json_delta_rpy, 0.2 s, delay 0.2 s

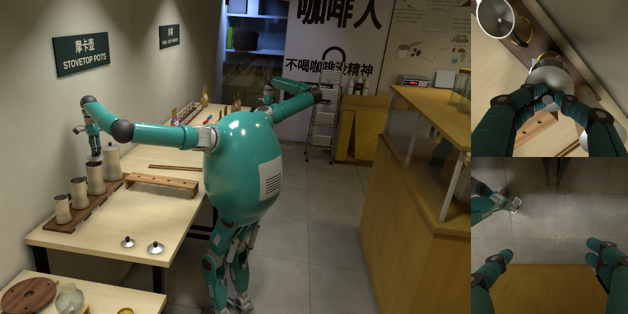R 196 -491 1107, -1 -1 -100, 58 -82 0, 100, tips 0 -60 145, 12 58 146, -12 58 147. L 444 513 1071, -2 1 -100, 97 -23 -2, 5, tips 0 13 145, 12 -10 147, -12 -10 147. Base. Camera -1048 1248 1734, 60 -70 -39, -75 -66 5

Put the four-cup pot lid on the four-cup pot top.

{"left": {"position": {"x": 1.3, "y": 4.3, "z": -10.6}, "rotation": {"roll": 0.4, "pitch": 0.7, "yaw": 0.0}, "grip": 0.00}}
